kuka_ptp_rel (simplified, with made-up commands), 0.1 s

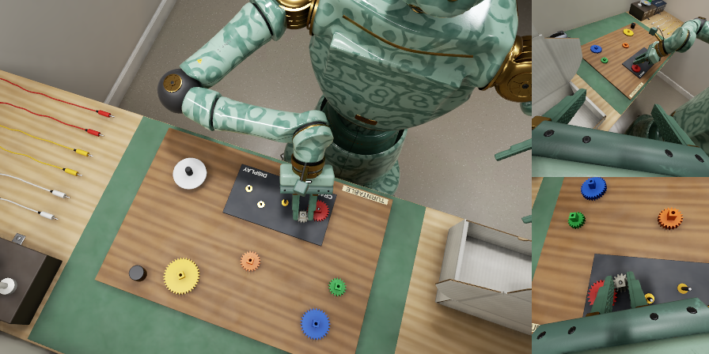R joints 90 35 -85 132 78 -104 -73, 488 -67 843, 52 20 -83, 36 -93 0, 22. L joints 31 61 38 140 -103 116 -35, 364 271 1053, 42 -65 -63, -82 -57 4, 110. Torso joints 190. Base. Camera 764 -58 1739, -34 -12 -93, -37 93 1

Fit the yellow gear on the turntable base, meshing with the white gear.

R: PTP_REL {A1 0.37, A2 0.06, A3 0.13, A4 0.21, A5 0.55, A6 -0.22, A7 0.20}
R: GRIP(27.9)
